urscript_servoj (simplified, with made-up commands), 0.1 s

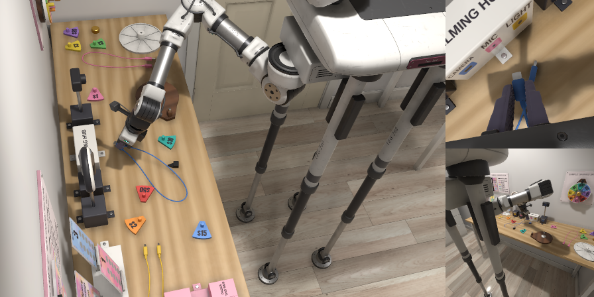R joints 59 108 -112 121 -111 65 -80, 726 -77 69, 35 -22 -91, -51 -86 1, 16. Torso joints 655. Camera 837 941 1408, -26 -55 -79, -95 28 11
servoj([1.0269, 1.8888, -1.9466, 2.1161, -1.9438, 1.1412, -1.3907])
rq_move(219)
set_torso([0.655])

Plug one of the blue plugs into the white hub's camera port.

servoj([1.0191, 1.8875, -1.9473, 2.1123, -1.9552, 1.0356, -1.6202])
rq_move(255)
